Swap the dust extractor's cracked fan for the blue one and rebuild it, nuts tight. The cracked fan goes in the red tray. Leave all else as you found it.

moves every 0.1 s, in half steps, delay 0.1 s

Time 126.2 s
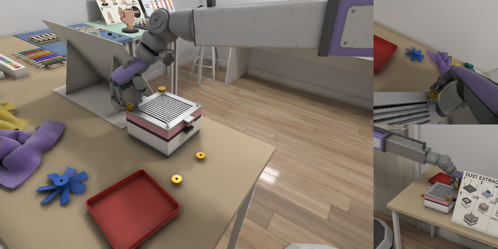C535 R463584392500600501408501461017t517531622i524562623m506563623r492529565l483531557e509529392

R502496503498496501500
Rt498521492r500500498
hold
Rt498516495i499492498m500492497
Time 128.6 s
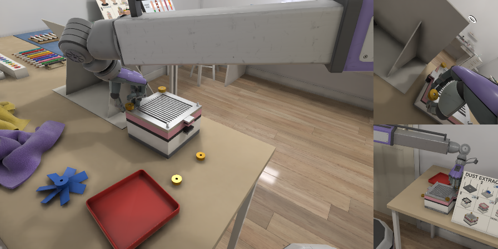C535 R463584393500600500560500580032t515524622i524571623m506571623r492532578l482532570e473530362

Rt500502500i500498500m500497500
Rt500505500i500495500m500494500
Rt500505500i500495500
Rt500505500i500495500m500494500
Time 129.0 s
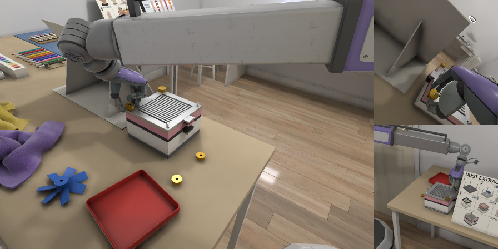C535 R462584393501600500560500580025t515527622i524568623m506567623r492532578l482532571e473530362

Rt500504500i500495500m500494500
Rt499500500i500494500m500499500
Ri500497499
Rt500509497i499497499m500494497r500499498l501500499
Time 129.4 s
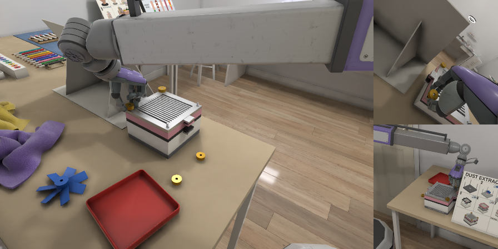C535 R463584393501600500560500580021t515528622i524563623m506565624r492532578l482532571e473530362

Rt502517494i499494498m500490496r500499496l501499497
Rl502499496
R503496501501492502500i499493499r500499496l502499496
R501496502499458503500r500499496l502500496
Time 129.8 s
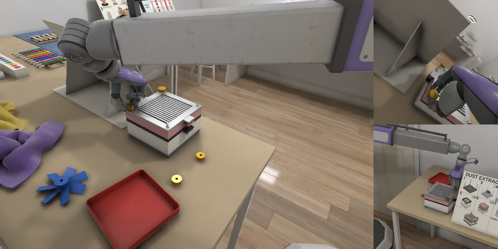C535 R463584393500600500559499581018t516531622i524563623m507564623r492531575l483531567e473530361

R501496502498420501500r500499496l501499496
R503498501500400500500r500499496l501499496
R503498501501396502500t501517494i499493498m499489496r500499496l501499496
R503498501499396503500t501519493i499492498m499489496r500499496
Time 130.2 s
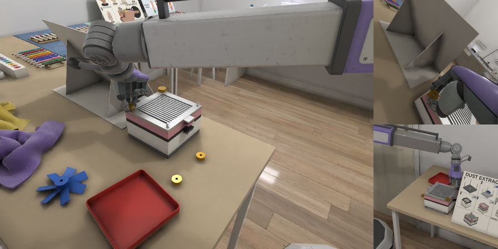C535 R462584393501600500506500600017t516530622i524562623m507563623r492529571l484530562e485530358

R503498501499396503500t501521492i499491498m499488495r500499496
R503498501499396503500r500499496l500501499
R503498501499398503500r500499496l500501499
R503498501498398501500r500500496l500501499
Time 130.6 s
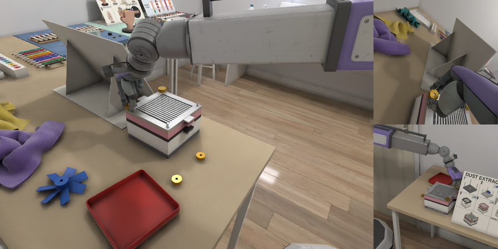C535 R462584393501600500436501577016t516531622i524561623m506563623r492528568l484530559e504529364

R504498502498396501500
R504496502499398503500
R504496502497396502500
R504498502497396502500t500521492r499500497l500500499
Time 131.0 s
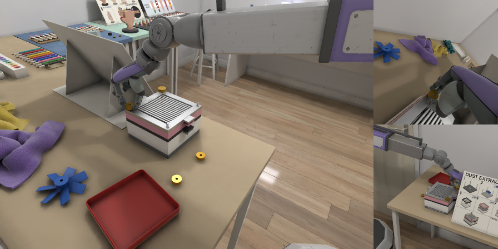C535 R462584393501600501400501502016t517531622i524561623m506563623r492528566l483531558e512529384

R503496501497404502500
R501496502497438502500
R501496502496474500500
R503496501497494499500
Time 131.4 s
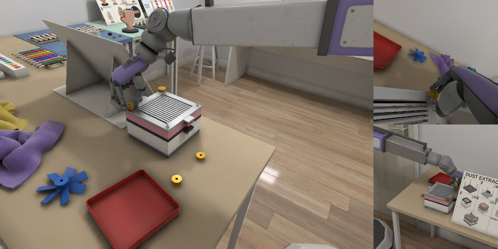C535 R462584393499600501410500457016t517531622i524561623m506562623r492528564l483531556e508529394

hold
Rt499516494i498494498m500492497
R503496501500504500500t500505498i499498499m500497499r500500499
R503494501500514500500t500499500i500501500m500501500r500500501
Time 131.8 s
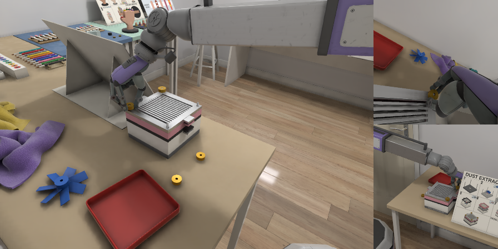C535 R462584393500600500410500456017t517531622i524562623m506563623r492528564l483531556e507529395

R503494501500548500500r499500500
R503496501500582500500t500499500r500500499
R503496501500598500500i500500501m500501500r500500499
R503498501500604500500t500497500i500502501m500503500
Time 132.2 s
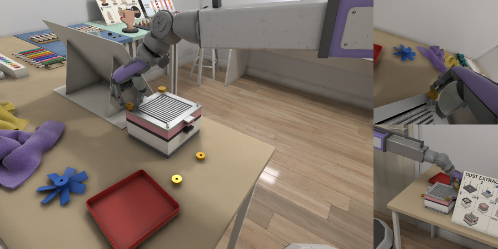C535 R463583393501600500400501497021t516529622i525564623m506564623r492528564l483531556e511529388

R502498499503604501500t500494500i499507500m500507500r500500503l500500503
R501496497503602501500t499494500i499508500m500505500l500500508
R500496500503604501500t499498500i499505500r500502509l500500507
R500496500504604500500i500501499r500501506l500501509
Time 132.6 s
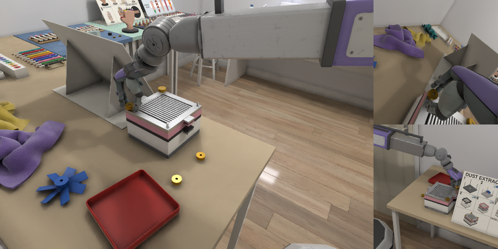C535 R463583393500600498425501566033t516523622i524571624m506570623r492528568l482530561e510529371

R500496500503604498500i500499499m501500500
R500496500502604499500r500501503l500501505
R501498502502602499500r500501503l500502504
R503500501502602496500l500501502
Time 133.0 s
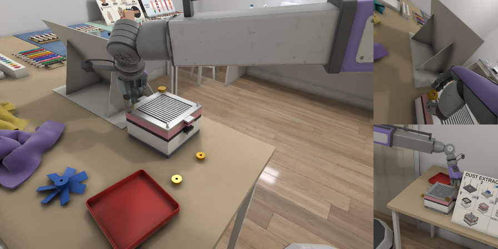C535 R462583393499600499490501600032t515524622i524571623m506570623r492530575l482531567e496529360

R502500499501604497500r499501502l500501502
R502500499501598497500l500500502
R503498501501560497500
R503496501501524497500
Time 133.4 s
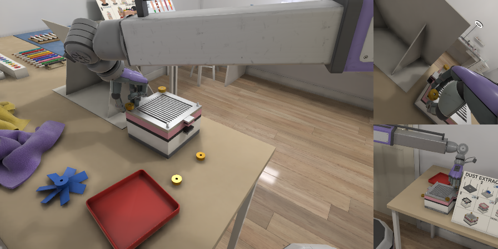C535 R462584393499600500557500582032t515524622i524571623m507570623r491531578l482532570e476530360

hold
R503498501499500498500
Rt500502500i500499500m500497500
Rt500505500i500496500m500494500
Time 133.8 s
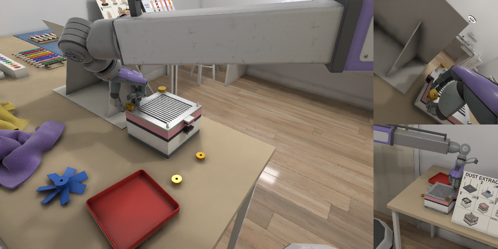C535 R462584393500600500560500580031t515524622i524571623m507570623r491531578l481532570e473530362

Rm500494500
Rt500505500i500496500m500494500
Rt499504500i500496500m500499499
Rt499499500i500496500
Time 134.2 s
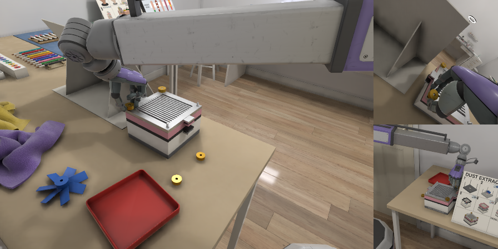C535 R463584393500600500560500580022t516529622i524566623m507565624r491531578l481532570e473530362

Ri500496500
Ri500495500
Rt500502500i500499500
Rt501510497i499496499m499496499r500500498l501500499
Rt501514496i499495499m499494498r500499496l502499496
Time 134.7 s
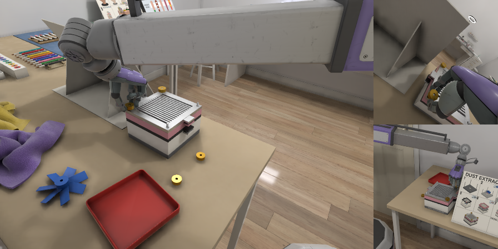C535 R463584393500600500560500580020t515529622i524563623m506565623r491531578l481532570e473530362

Rt501510497i499495499m500495499
R503496501500494500500t501511497i499494499m500495498r500499496l502500496
R503496501498458501500t501513496i499493498m500494498r500499496l502500496
R503498501498420501500t501514495m500493497r500499496l501500496
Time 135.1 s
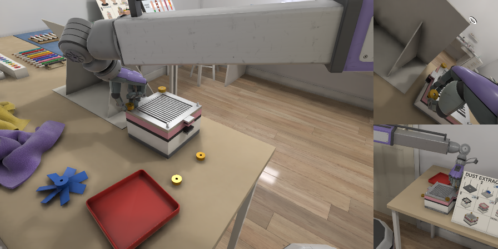C535 R462584393500600500556500583018t515530622i524562623m506564623r491530574l483531566e473530361

R503496501500400500500t501515495i499493498r500499496l501499496
R503496501501396502500t501517494i498492498m500492497r500499496l501499496
R503498501501394502500t501518493i498491497m499491496r500499496l501500496
R503496501499394503500t501520492m499490496r500499496
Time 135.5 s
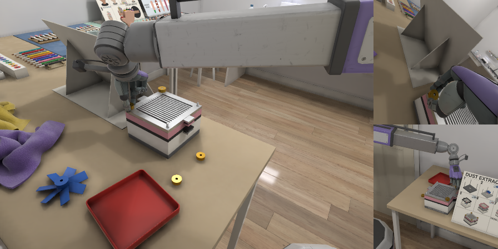C535 R462584393501600500487500599017t516531622i524562623m507564622r492529570l484530560e490529359

R504496502499396503500r500500496
R505496501499396503500r500500496l500501499
R504496502499398503500
R504496502499398503500t500518493i498490497r500500497
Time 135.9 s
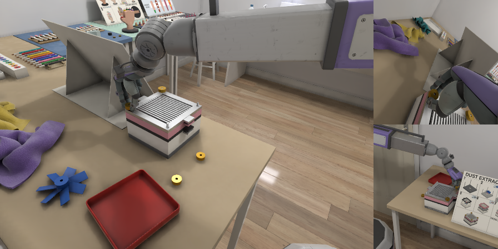C535 R463584392502600500422501563017t516531621i524562622m506564622r492528566l483531557e508529367

R504496502499398503500
R502496503497396502500
R502496503497396502500
R502496503497402502500t499518493i499489498r500501497
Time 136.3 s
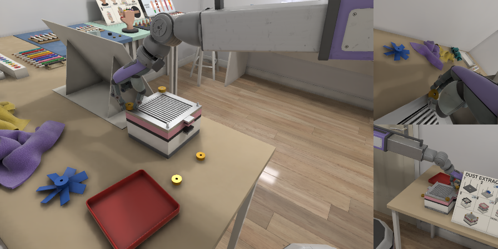C535 R463584392501600501400501493017t516531621i523562622m506564622r492528565l483531557e512529384

R502496503497436502500
R501496502
R501496502
R501496502500500500500t498519493i498491497
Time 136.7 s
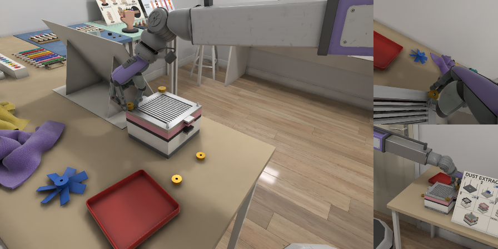C535 R463584392500600500410500457017t516531621i524561623m506563622r492529564l483531556e508529395

hold
Rt498514495i498493498m500493497r500500499
R501496502500504500500t500505498i500497499m500498499l500500501
R502494503500514500500t501500500i501500500m500501500r499500500l500500499
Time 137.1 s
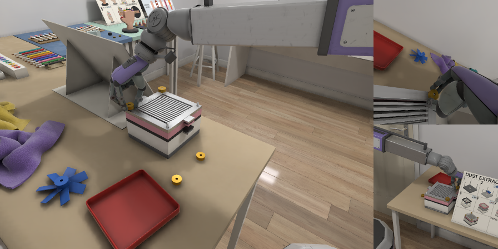C535 R463584392500600500410500457017t516531622i524562623m506563622r492529564l483531556e507529395

R502494503500548500500t500499500r499500500l501500500
R501496502500582500500i499500500r500500499l501500500
R502496499500598500500t500499500i499500500m500501500r501500500l500500501
R503496501500602500500t500497500i499502500m500503500
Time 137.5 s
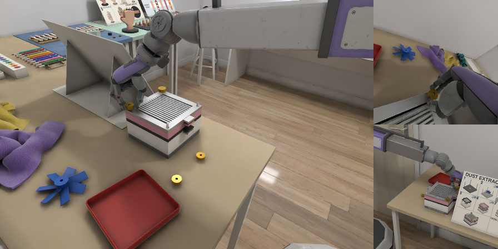C535 R463583393501600500400501497021t516529622i525564623m506564622r492529564l483531556e511529388

R502496499503604501500t500494500i499507500m500506500r500500503l500500502
R501498497503602501500i499508500r499501506l500499506
R502498499503602501500t500498500i499505500l500500510
R501498502503604501500i500501500l500500506
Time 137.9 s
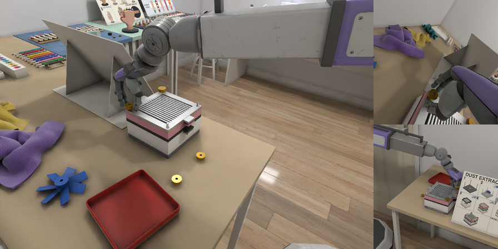C535 R463583393500600498425501566032t515523622i524571623m506570622r492529568l483531560e510529371

R500496500503604498500t500501500r500501503l500501508
R500496500503602498500r500501503l500501506
R503498501503602498500r500501503
R503500501501602497500r499501503
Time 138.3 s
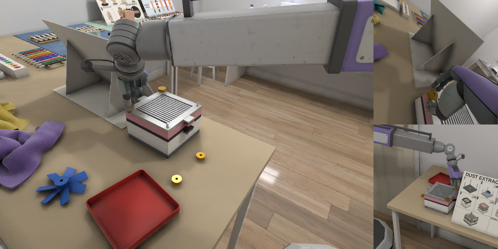C535 R462583393499600499490500600032t516524622i524571623m506570622r492531574l482531568e496529360

R502500499501602497500m501500501r499500502l500501502
R500500500501598497500r500500502
R503498501501562497500
Rr500500501
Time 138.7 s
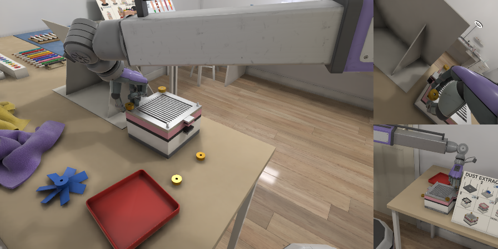C535 R462584393499600501557500582032t516524622i524571623m507571623r491531577l481532570e476530360

hold
hold
Rt499501500i500498500m500497500
Rt499505500i500495500m500494500
